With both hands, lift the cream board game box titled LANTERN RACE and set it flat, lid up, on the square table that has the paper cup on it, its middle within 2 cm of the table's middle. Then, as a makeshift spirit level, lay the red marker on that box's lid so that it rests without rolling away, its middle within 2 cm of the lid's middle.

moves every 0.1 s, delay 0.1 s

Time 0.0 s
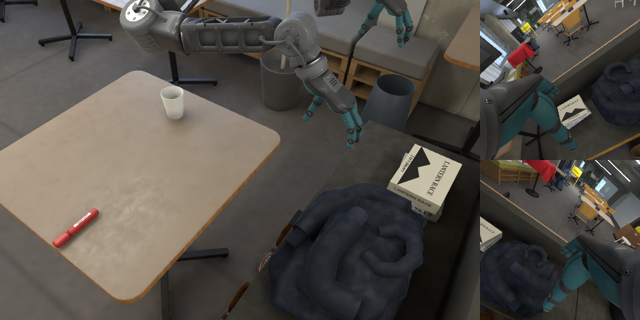C546 R551634409501600499582499442096t515488623i521606624m504606625r487607622e448600457 L601629498500600501418499557096t515512623i521394624m504394625r487393622e580639581

hold
Lt507496501i500497499m500499500
Lt537474501i501491496m500491499r500496499
Lt557443487i503475486m500478495r499487495
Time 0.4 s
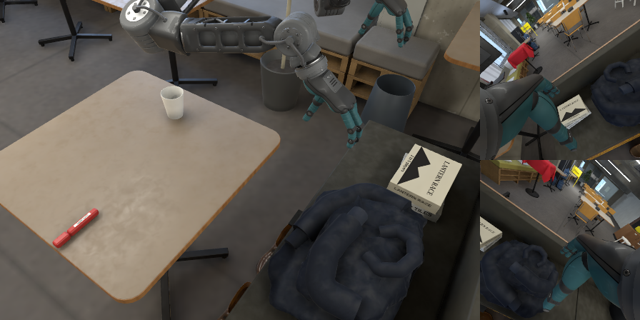C546 R551634409501600499582499442096t515488623i521606624m504606625r487607622e448600457 L601629498500600501418499557096t521509624i521393624m504393625r487393622e580639581

Lt548419466i505470479m500462483r497472485
Lt508414454i504473478m500466480r496470480
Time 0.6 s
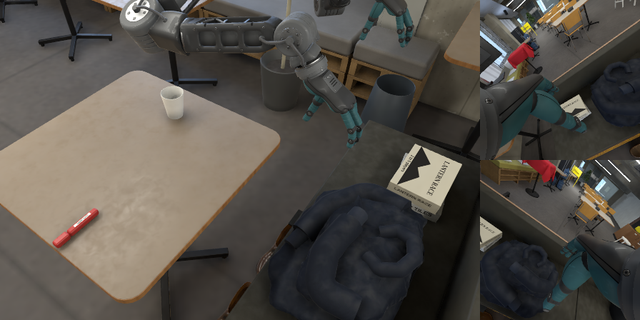C546 R552634409501600499582499442096t515488623i521606624m504606625r487607622e448600457 L601629498500600501418499557088t554486623i522384620m504383624r487388620e580639581

Lt485441465i503485485m501479484r496480485
Lt480471483m501492492r498491491
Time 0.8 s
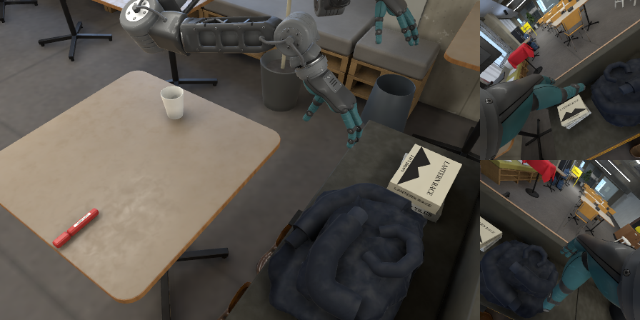C546 R552634409501600499582499442096t515488623i521606624m504606625r487607622e448600457 L601629498500600501418499557052t579427592i525365606m504355610r485366608e580639581

Lt488491496m500497497r499496495
Lt493496499
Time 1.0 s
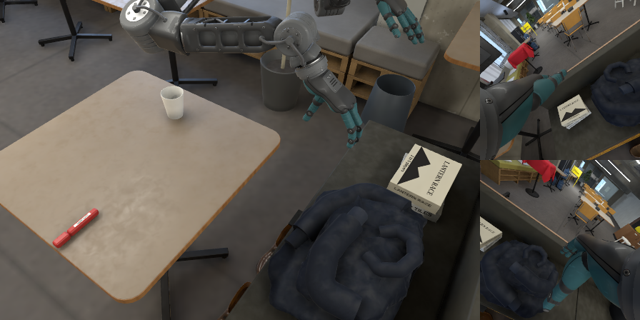C546 R552634409501600499582499442096t515488623i521606624m504606625r487607622e448600457 L601629498500600501418499557030t561399576i526360601m505348603r483357600e580639581

Rt507504501i500503499m500501500 Lt495497499m500499499
Rt537527501i501509496m500509499r500504499
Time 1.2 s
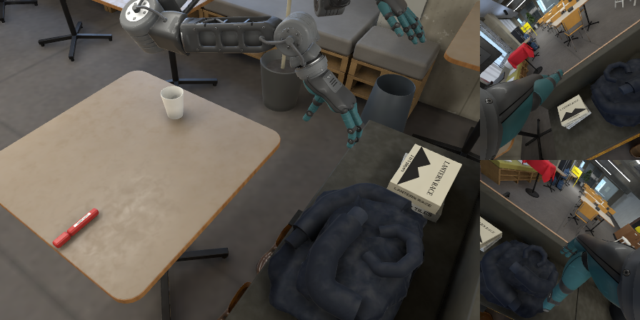C546 R552634409501600499582499442096t515488623i521606624m504606625r487607622e448600457 L601629498500600501418499557029t557397575i526360601m504347602r482356597e580639581

Rt557557487i503525486m500522495r499513495 Lt499499499
Rt549581466i505530479m500538483r497528485 Lt502500500
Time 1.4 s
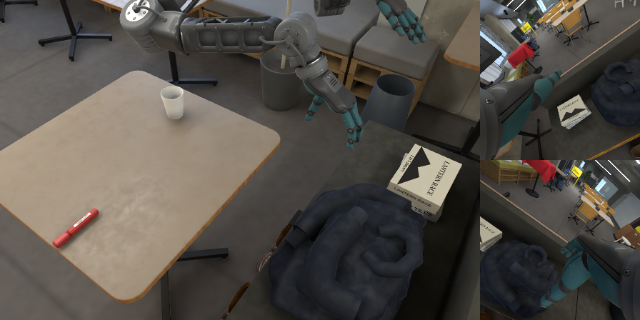C546 R552634409501600499582499442096t529495625i521609623m504609625r487608621e448600457 L601629498500600501418499557028t556396575i527360601m504347602r482355597e580639581

Rt508585454i504527478m500534480r496530480
Rt484559465i503515485m501521484 Lt499500500
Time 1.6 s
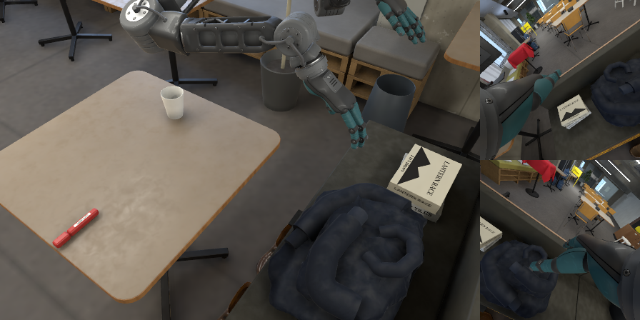C546 R552634409501600499582499442072t575543610i524628612m504632619r486622616e448600457 L601629498500600501418499557028t556396574i527360601m504346602r482355597e580639581

Rm501509491r498510491 Lt499499500
Rt487511494r499505495
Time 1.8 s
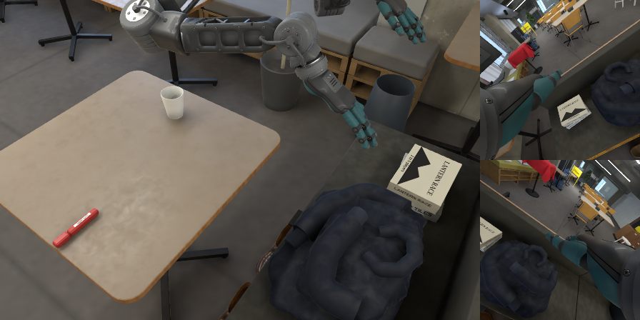C546 R552634409501600499582499442033t565597578i526640602m504651604r483641601e448600457 L601629498500600501418499557028t556396574i527360601m504346602r482355597e580639581

hold
R505501503502502500500t496502499 L505502500499499502500e505500502
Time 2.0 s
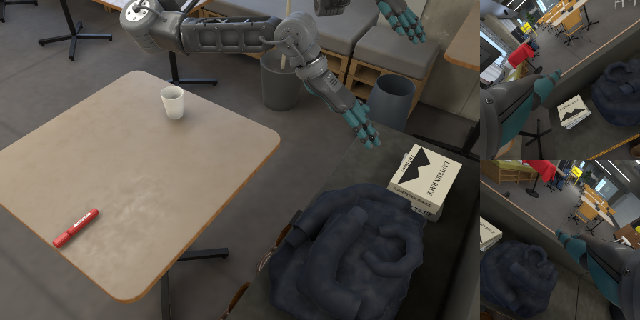C546 R552634409501600499582499442030t560602576i526640601m505653602r483644599e448600457 L601629498500600501418499557028t556396574i527360601m504346602r482355597e580639581

R513504507504504499500t498501499 L512505501498496504500i500497496e512500504
R522506511507506499500 L520507502497494506500e517500507
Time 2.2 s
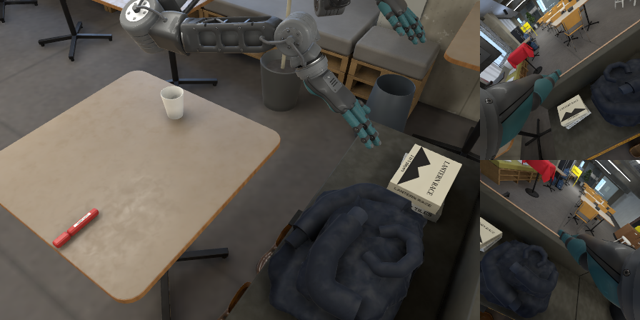C546 R553634410501600501580500441028t556604575i527640601m505654602r483645597e450599455 L602630498498600500417498556028t556396574i527360601m504346602r482355597e582639582

R528507514509508499500 L525509503496493508500e518500509
R532508516511510499500 L529511503495491510500e520500511
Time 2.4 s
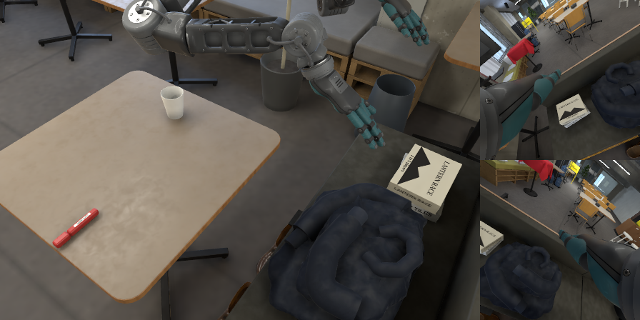C546 R557636412502600505578502438028t555604574i527640601m505654602r483645597e451599453 L605631498495600498415496553028t556396574i526360601m504346602r482355597e584639582

R536511518513511498500 L533512503495490512500e523499513
R539511520514512497500 L536513504494489513500e525498515
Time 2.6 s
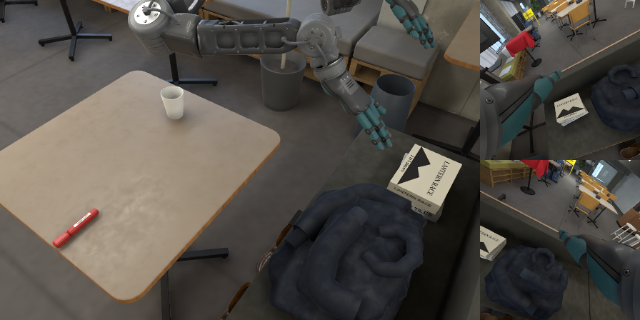C546 R563637415503599513574507433028t555604574i527640601m505654602r483645597e456598448 L611633499488599494413492548028t556396574i526360601m504346602r482355597e588639585

R541511521514512497500 L537514504494489513500e525497517
R541512523514511498500 L536515505494489512500e524497517
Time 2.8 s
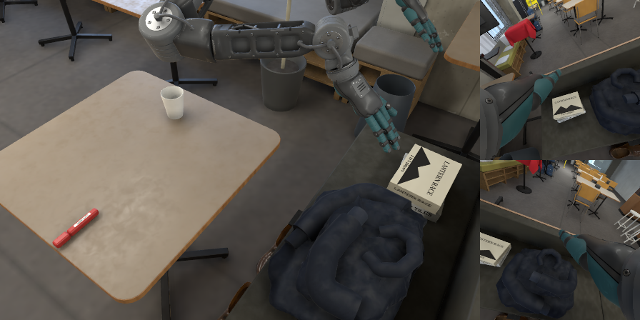C546 R574640421507597525566514426028t555604574i527640601m505654602r483645597e467603445 L620637499477596487410484540028t556396574i526360601m504346602r482355597e596638589

R540512523513511498500 L536514504494489512500e524495517
R540512522513512498500 L536514504494489512500e524494518
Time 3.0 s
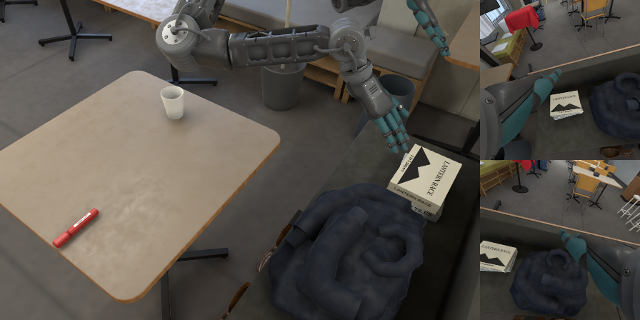C546 R580642425510594532562520424028t555604574i527640601m505654602r483645597e471607445 L626639500471594483409479535028t556396574i526360601m504346602r482355597e599638591

R540512522513512498500 L535514504494489512500e524493518
R539512522514512498500 L535515504494489513500e523492518
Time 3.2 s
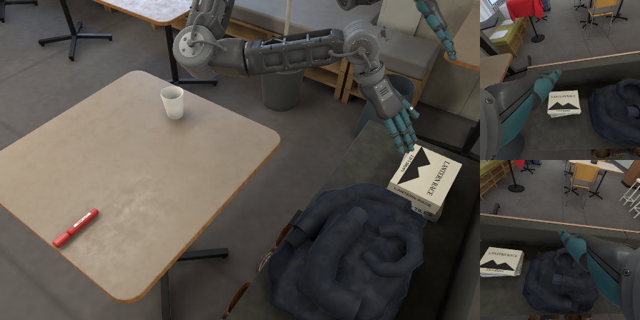C546 R589644430515590540555526421028t555604574i527640601m505654602r483645597e480613446 L633642500465590476408472529028t556396574i526360601m504346602r482355597e604636595

R538512521514512498500 L536514504494488513500e519492515
R539512521513512498500 L536514504494488512500e510496509
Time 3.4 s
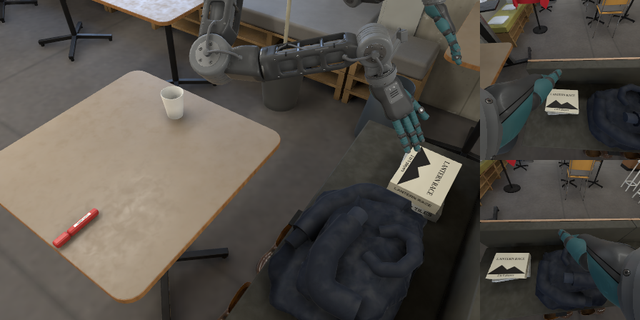C546 R600647436521584550547536419028t555604574i527640601m505654602r483645597e492620450 L642646501457584468410462521028t556396574i526360601m504346602r482355597e611634600

R539512522513512498500 L535515504494489512500
R538512522514512498500 L534516504494489512500
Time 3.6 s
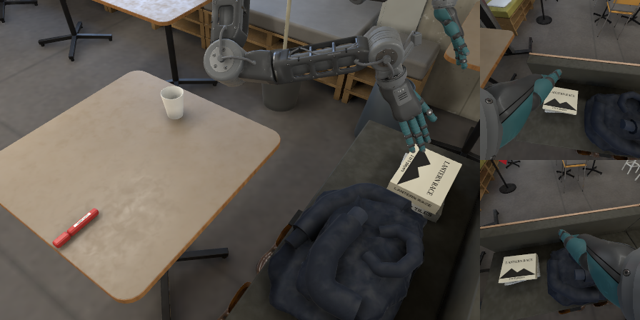C546 R608650441527578556540543419028t555604574i527640601m505654602r483645597e500624453 L650648502453579460412455515028t556396574i526360601m504346602r482355597e612633600

R539512522513512498500 L534516504494489512500
R539512522513512498500i500503496 L534516504494489512500
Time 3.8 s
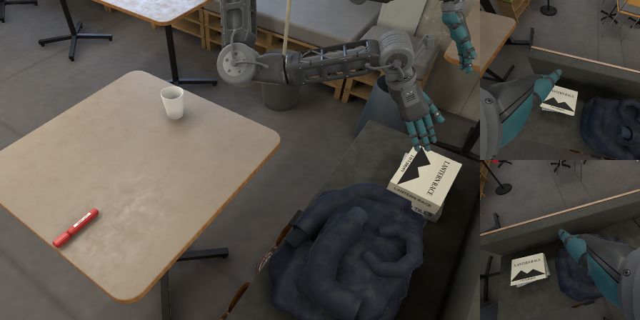C546 R617652445533572561534552421028t555604574i527640601m505654602r483645597e507627457 L657651502449572453416447510028t556396574i526360601m504346602r482355597e612633599

R539512523513512497500 L534517504494489512500
R538514522514512497500 L532519504494488512500e508495498
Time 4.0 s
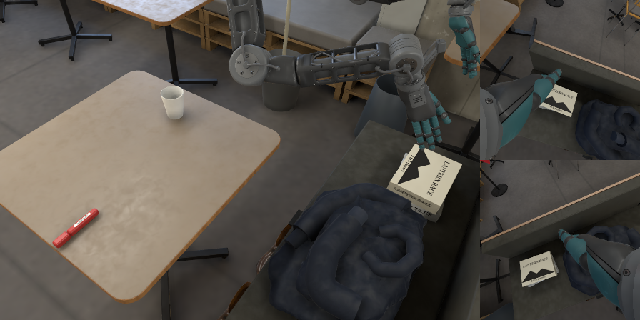C546 R625655450540565565528559424028t555604574i526640601m505654602r483645597e514629461 L664655503447565446420440506028t556396574i526360601m504346602r482355597e613632598

R537515522514513498500 L530522504495488512500e513492502
R537518522513513498500 L529524504495489512500e511493499
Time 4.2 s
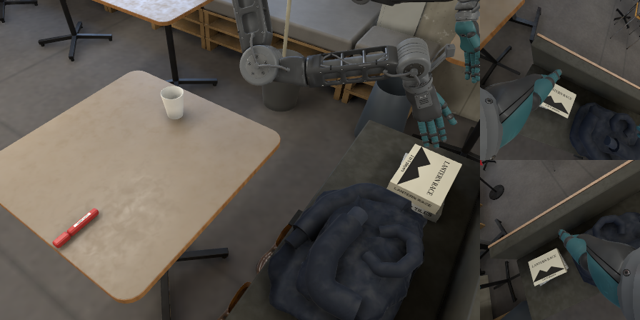C546 R632657454545559567524564427028t555604574i526640601m505654602r483645597e517630464 L669658503446559440424435503028t556396574i526360601m504346602r482355597e614632597

R536521522513512498500 L528526503494489512500
R532527519513512498500e520498510 L523530503494488512500
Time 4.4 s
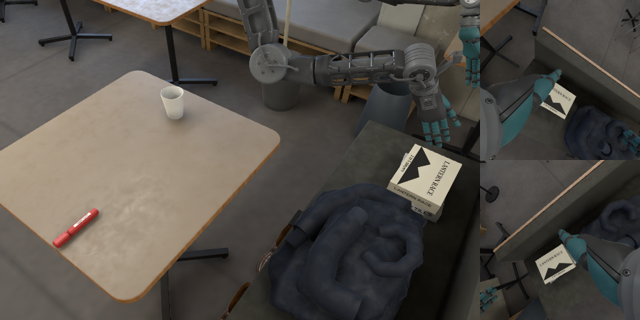C546 R640660459552551568518571432028t555604574i526640601m505654602r483645597e523631468 L675662504446552434431428500028t556396574i526360601m504346602r482355597e617630597

R527533517513512498500e514493499 L517533502494488512500e506495496
R519537511512512498500e509494496 L511533501495490511500e507495498
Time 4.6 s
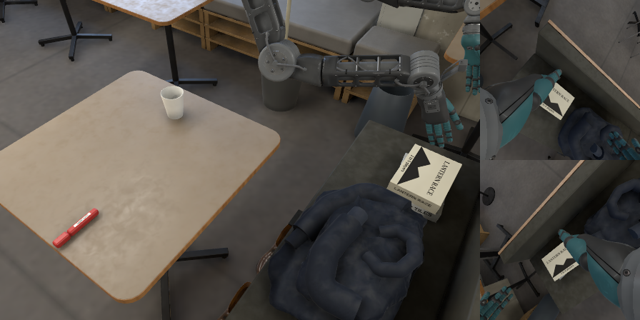C546 R649667464560542568513579440028t555604574i526640601m505654602r483645597e529630471 L681670504448542425440420498028t556396574i526360601m504346602r482355597e619628595

R511538507510510499500e507499503 L508531502496491509500
R505534503507507499500e506501508 L503528501498494506500
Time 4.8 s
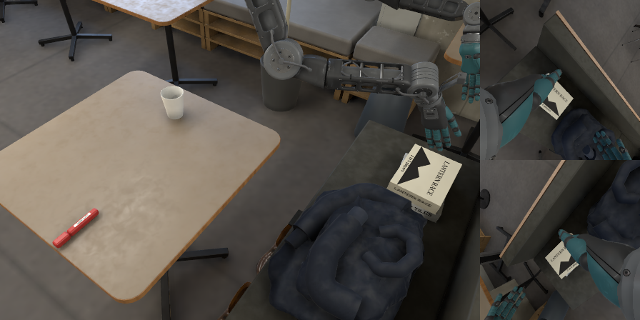C546 R653674466566535566509584447028t555604574i526640601m505654602r483645597e531629471 L684677504450535421446416497028t556396574i526360601m504346602r482355597e620627594

R500530501 L500524500499497502500
R499520499 L501515500
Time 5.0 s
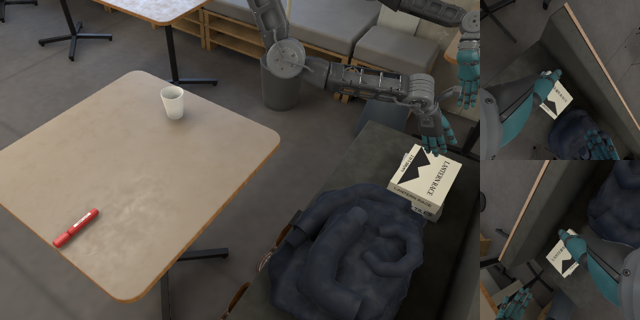C546 R654680467568532566508586450028t555604574i526640601m505654602r483645597e532630472 L684681504452532418450414496028t556396574i526360601m504346602r482355597e620627593

R500509499 L500507500
L500501500
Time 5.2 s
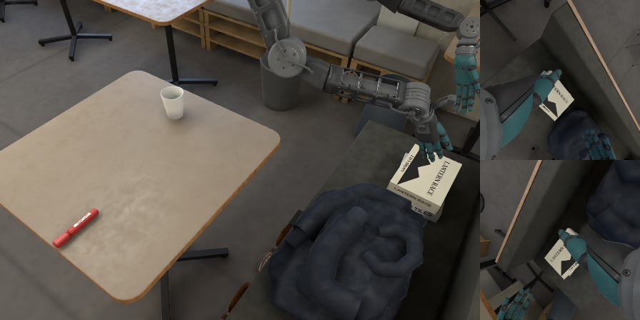C546 R654685466569531565508586450028t555604574i526640601m505654602r483645597e533630473 L684685505452531418450414496028t556396574i526360601m504346602r482355597e620627592

hold
hold
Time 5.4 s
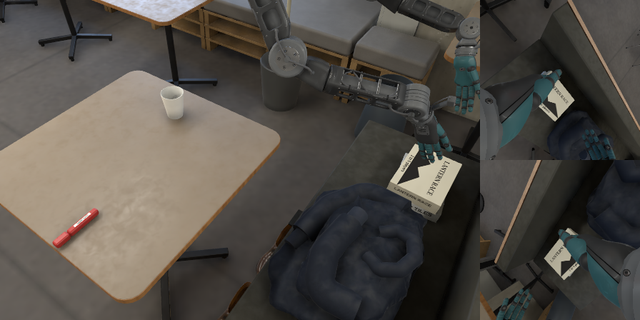C546 R654685466569532565508586450028t555604574i526640601m505654602r483645597e533630474 L684685504452532418449414496028t556396574i526360601m504346602r482355597e620627592

R499502500 L500502500
R500507500e500507499 L500507500e500507500
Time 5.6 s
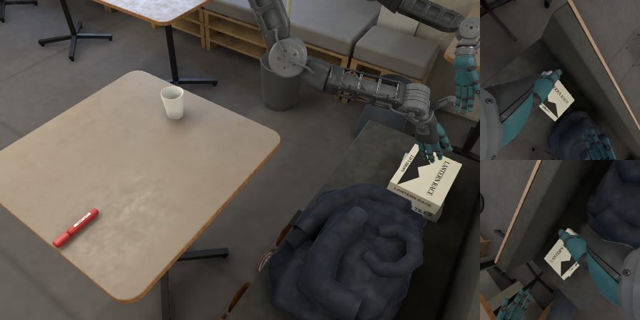C546 R654685466569532565508586450028t555604574i526640601m505654602r483645597e533630474 L684685505452532418449414496028t556396574i526360601m504346602r482355597e620627592

R500513500e500514499 L500513500e500515501
R500519500e500520500 L499520500e500520501
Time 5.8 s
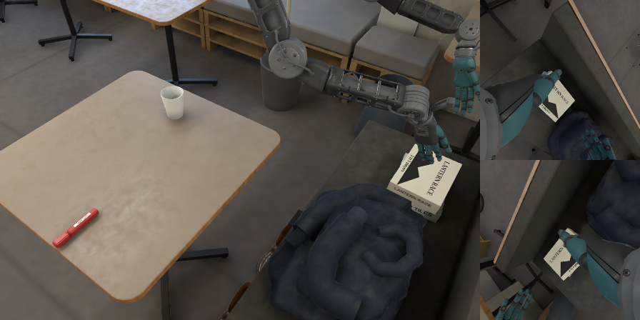C546 R654688466569532565508586450028t555604574i526640601m505654602r483645597e533633473 L684688504452532418449414496028t556396574i526360601m504346602r482355597e620630592

R499524500e501521501 L500524500e501520499
R500526501e502521501 L500526500e501520498
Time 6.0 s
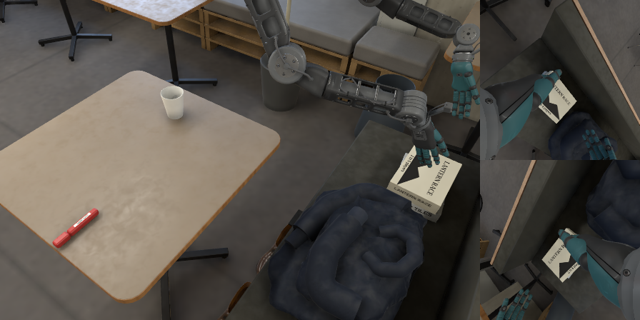C546 R654693466569532565508586450028t555604574i526640601m505654602r483645597e533637474 L684694505452532418449414496028t556396574i526360601m504346602r482355597e620634591

R500524500e501521501 L501523500e500520499
R500521500e500521500 L500521500e500521500
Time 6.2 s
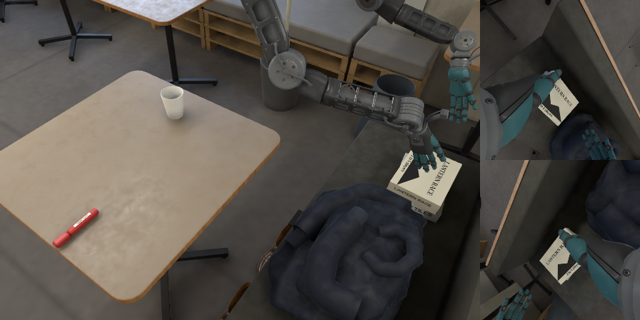C546 R654699467569532565508586450028t555604574i526640601m505654602r483645597e533641474 L684699505452532418449414496028t556396574i526360601m504346602r482355597e620638591

R500521500e500521500 L500520500e500521500
R500521500e500521500 L500521500e500521500
